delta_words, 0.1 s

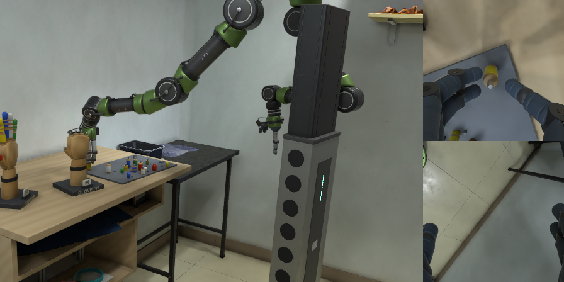R 298 419 1942, -4 87 49, -35 -48 81, 126, tips 0 -75 146, 12 74 147, -12 74 147. L -484 495 1708, 0 100 0, -54 0 84, 26, tips 0 22 146, 12 -21 147, -12 -22 147. Base. Camera 552, 1 22 98, 100 -7 0

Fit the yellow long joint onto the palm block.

R right 0i500500500m500500500 L down 13 tipaway 0 close 9t500495500i500505500m500505500 B500500500
